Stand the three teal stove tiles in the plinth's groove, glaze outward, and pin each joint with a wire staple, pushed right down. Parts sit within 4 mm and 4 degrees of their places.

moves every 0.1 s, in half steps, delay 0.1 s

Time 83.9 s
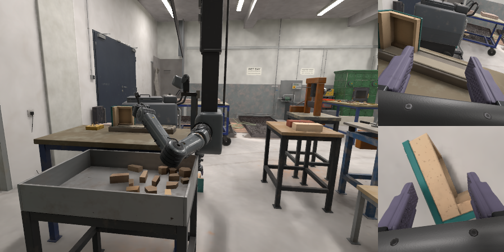C511 R530742805515587546591507458070e556622737 L424537591483500598598499517072e484575473

R492498510506474491500
R496498509505480493500
hold
hold
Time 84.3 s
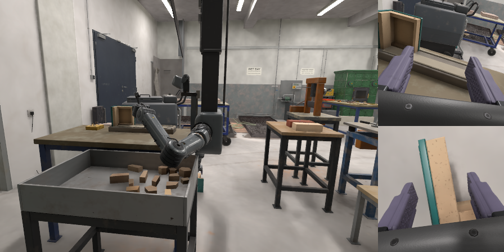C511 R528741808511584553598500480070e555621739 L424537591483500598598499517072e484575473

R500500500500500500500
hold
R500502500
R498516500
R498530498
R495536497
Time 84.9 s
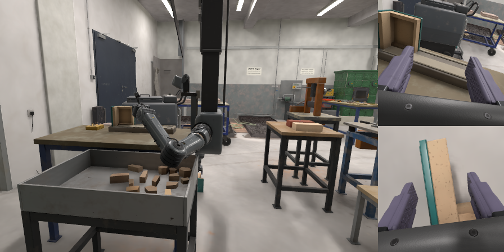C511 R529742808511584554598500481070e554622738 L424537591483500598598499517072e484575473

R496536499500502500500
R496536499
R496530501
R498516500
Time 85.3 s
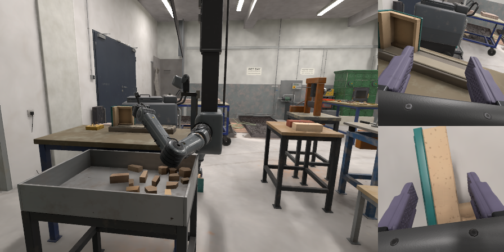C511 R528750808511584553598500480070e547630734 L424537590483500598598499517072e484575473

R500506500
hold
R500500500500500500460
R500498500500500500460
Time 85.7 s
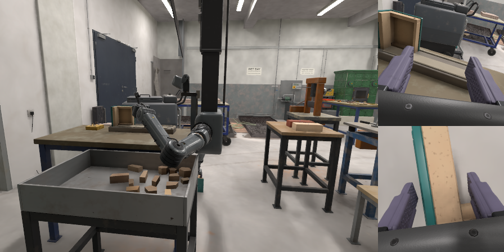C511 R527753808511584553598500480070e543632732 L424537590483500598598499517072e484575473

R500500500500500500460
R500500500
hold
R500500500500500500460
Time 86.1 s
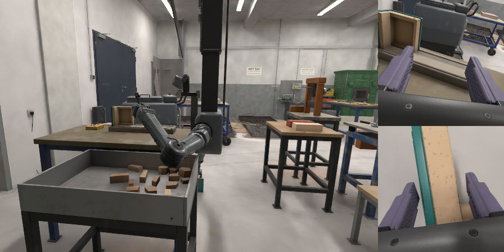C511 R527753808511584553598500480059e544632732 L424537590483500598598499517072e484575473

R500500500500500500460
R500504500500500500490
R502502500500500500490
R502492500500500500490
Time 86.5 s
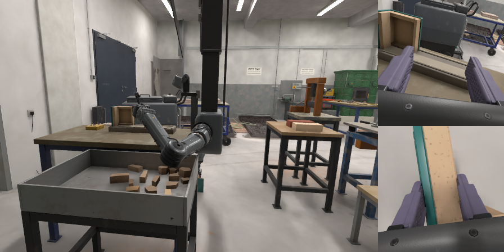C511 R527752808511584553598500480044e544632732 L424537591483500598598499517072e484575473

R500480498
R495464495
R486452493
R479440488
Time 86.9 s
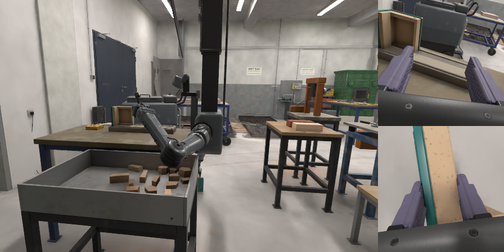C511 R527749806511584553598500480044e549628735 L424537590483500598598499517072e484575473

R476436482
R478444482e532462518
R482458483e523474512
R490476492e510486508
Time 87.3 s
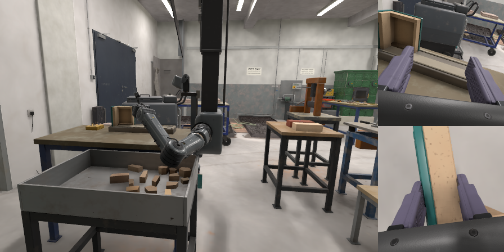C511 R523738802511584553598500480044e557618740 L424537590483500598598499517072e484575473

R496488501e501492506
hold
hold
hold
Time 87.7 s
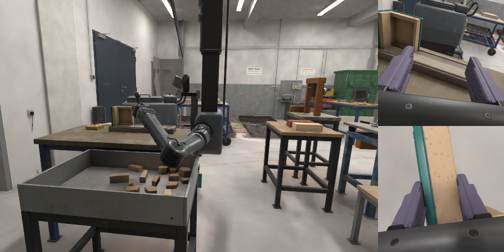C511 R522735800511584553598500480044e558616741 L424537590483500598598499517072e484575473

hold
R500496502
R501496504
hold
hold
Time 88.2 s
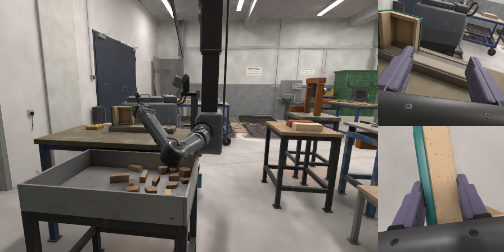C511 R522735801511584553598500480044e558617740 L424537590483500598598499517072e484575473

hold
hold
R478492490500496502500
R455490480499490506500
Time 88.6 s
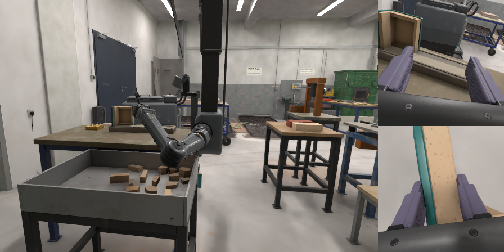C511 R521735801511584554598500480044e558617740 L424537590483500598598499517072e484575473

R440490473498488509500
R435490472498488509500
R435490470498486511500
R437490472498486511500
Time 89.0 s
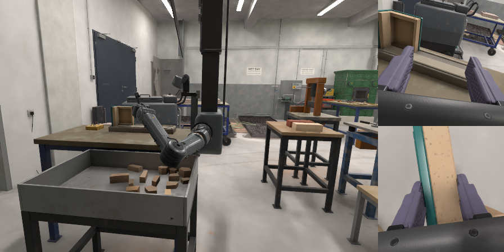C511 R508734794500585553599507490044e557616741 L424537590483500598598499517072e484575473

R441492469498486509500
R437490470498486509500
R437490470498486511500
R435488470498488511500
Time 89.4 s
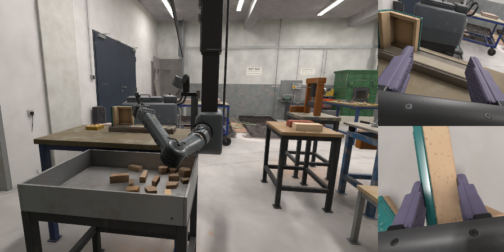C511 R495733788488585551599514500044e555616742 L424537590483500598598499517072e484575473

R437490470498488509500
R437490470498486511500
R439490469498486511500
R439488469498486511500
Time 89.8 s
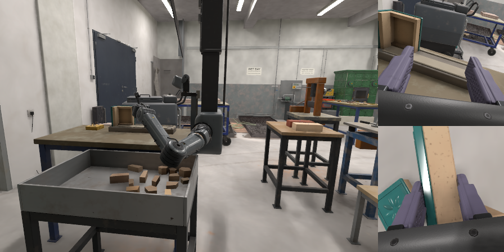C511 R481732781477584549597521510044e553618741 L424537590483500598598499517072e484575473

R437488470498488511500
R437488470498488511500
R437488470498486511500
R437488470498486511500
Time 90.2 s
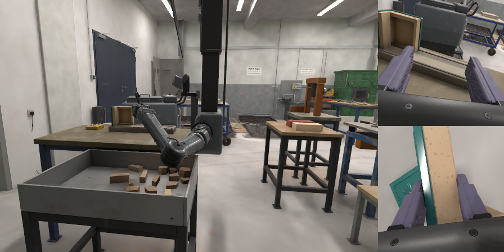C511 R467731774466582545594528519044e549621740 L424537590483500598598499517072e484575473

R439490469498486511500
R439490469498488511500
R436488468498488511500
R436488468496486511500
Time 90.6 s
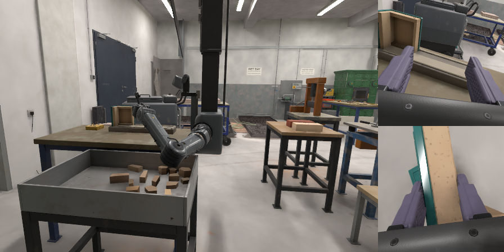C511 R454730767456580540589535528044e545625739 L424537590483500598598499517072e484575473

R436488468496486511500
R439486469498486511500
R439488469498488511500
R441492469498490511500
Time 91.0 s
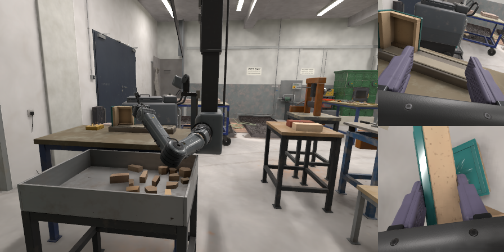C511 R440729760446577534583541537044e540628737 L424537590483500598598499517072e484575473

R448494474498492509500
R459498478497494505500
R466500482499496504500
R469502486
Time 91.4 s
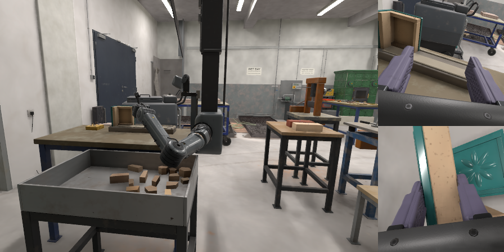C511 R429729754441575530579545541044e534632734 L424537590483500598598499517072e484575473

R471506485498498502500
R471506485
R471506485
R473504487
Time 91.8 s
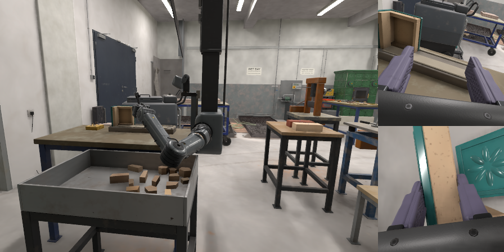C511 R423732751441575530578545542044e528636730 L424537590483500598598499517072e484575473

R484500493
hold
hold
hold
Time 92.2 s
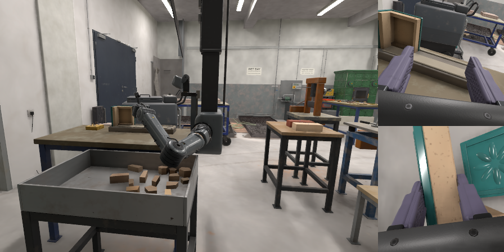C511 R420733749441575529578546542044e525638728 L424537590483500598598499517072e484575473

R498494502
R494494501499500504500
hold
hold
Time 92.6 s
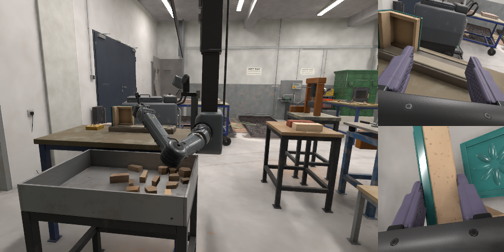C511 R420733749440574529578546542044e525638728 L424537590483500598598499517072e484575473

hold
R498492502
hold
R498500500
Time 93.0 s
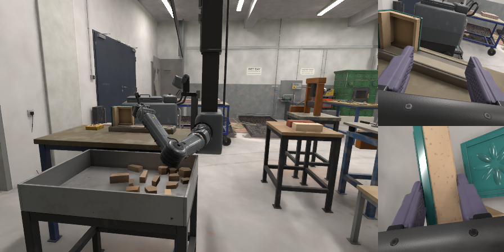C511 R420733749440574529578546542044e525638728 L424537590483500598598499517072e484575473

R498510500
R500518500
R500520500
R500518498
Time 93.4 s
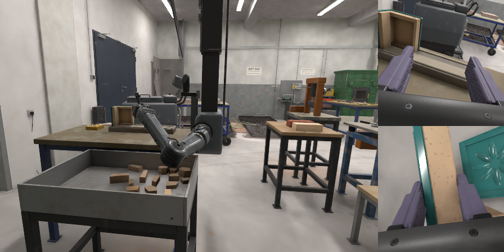C511 R420737749440574529578546542044e524639726 L424537590483500598598499517072e484575473

R498518500
R500520500
R500518500
R500516500
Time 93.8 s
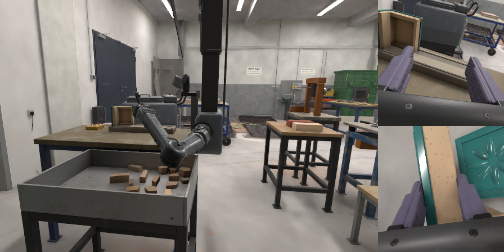C511 R420742748440574530578546542044e521641723 L424537590483500598598499517072e484575473

R503518504
R507512507500500500500
R514502509
R517496513502500498500
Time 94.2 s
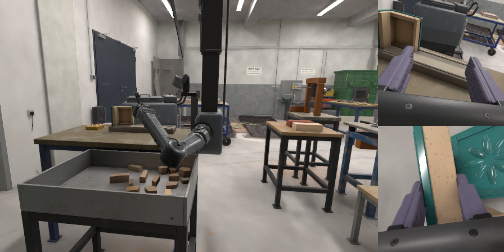C511 R421746749440574530578546543044e518643720 L424537590483500598598499517072e484575473

R519494515
R519494515502500498500
R521496514501502496500
R521496514503504495500
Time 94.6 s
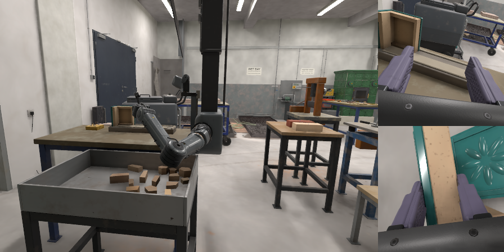C511 R425746751441575530579544543044e521642722 L424537590483500598598499517072e484575473

R519496515503504495500
R519496515501504496500
R520496516503506493500
R520496518503508493500
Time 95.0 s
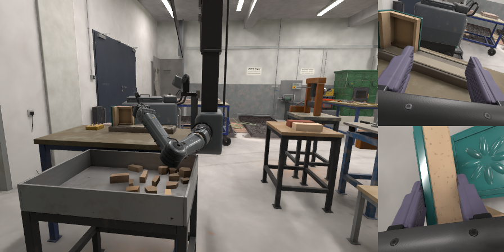C511 R429746753445577533582540542044e523641723 L424537590483500598598499517072e484575473

R518496519503510493500
R518496519503510493500
R520496516505512493500
R520496516503514493500
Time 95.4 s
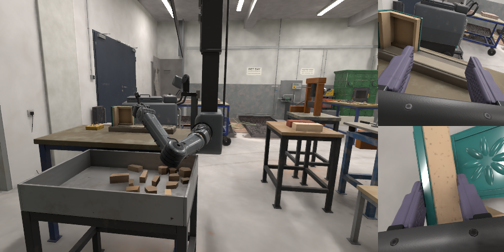C511 R434747757454579540587533536044e524640724 L424537590483500598598499517072e484575473

R520498516503514493500
R520496516503512493500e503508493
R520496516503514493500e503508493
R520496516501514494500
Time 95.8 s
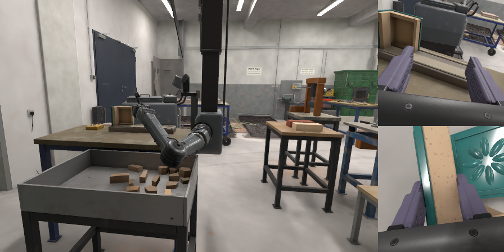C511 R439747760463581546592526528044e524641723 L424537590483500598598499517072e484575473

R518498517501514496500
R513496514502510498500
R505496507502504498500
R500494502500502498500
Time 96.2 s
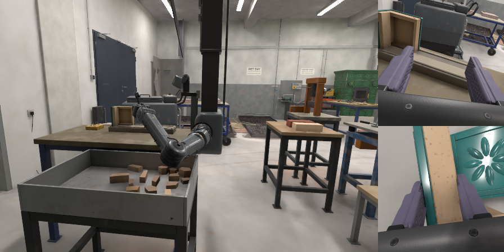C511 R442747763470581550595523520044e524642722 L424537590483500598598499517072e484575473

hold
hold
R512498510501510496500
R526500519502522491500
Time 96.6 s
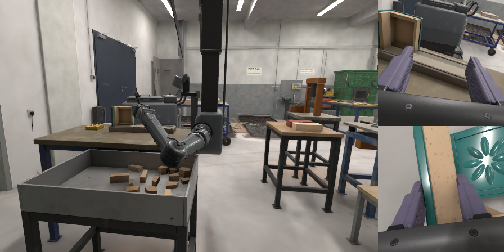C511 R442747763471582550596522518044e524642722 L424537590483500598598499517072e484575473

R540502527502528487500
R546500525500530490500
R549498523501528494500
R553498518501522496500
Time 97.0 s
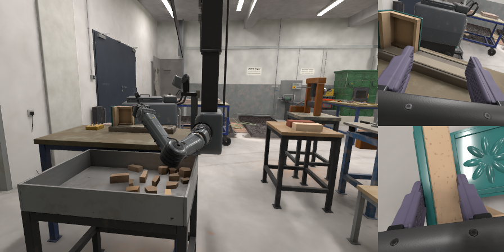C511 R451749768490583555599514497044e522643720 L424537590483500598598499517072e484575473

R551496510501514496500
R551496502500508498500
R549496498
R550496496
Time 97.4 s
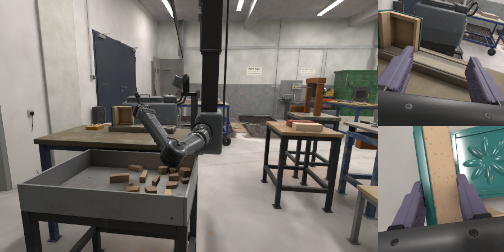C511 R461749769496583556599512488044e528643721 L424537590483500598598499517072e484575473

R550494496
R548494496
R549496498
R548496496
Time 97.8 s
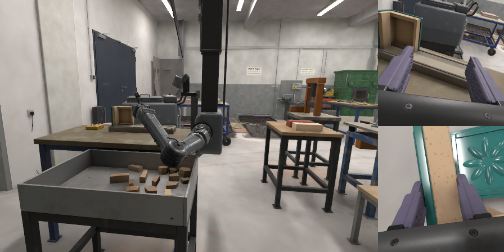C511 R473749768496583556598513488044e539641723 L424537590483500598598499517072e484575473

R548496496
R548496496
R550496496e535494503
R550496496
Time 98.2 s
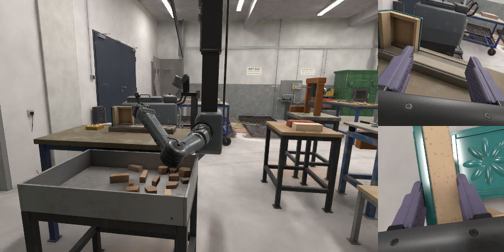C511 R484749766496583556598513488044e547638724 L424537590483500598598499517072e484575473

R550494496
R550494496
R550496496
R550496496
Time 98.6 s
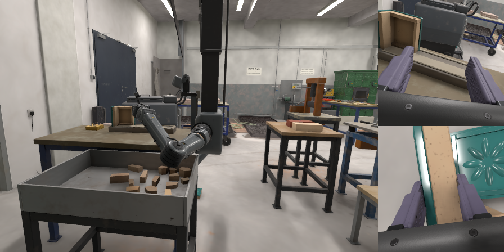C511 R494749765496583556598513488044e555635725 L424537590483500598598499517072e484575473

R550496496
R548496496
R550496496
R550494496
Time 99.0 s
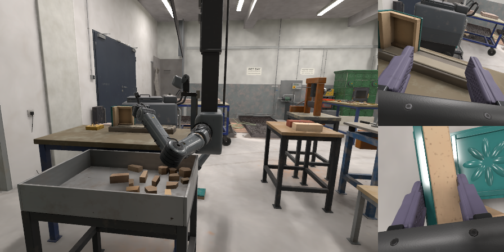C511 R505749764496583556598513488044e561632726 L424537590483500598598499517072e484575473

R550494496500502498500
R551496498502504498500
R551496500502508498500
R551494500500510498500
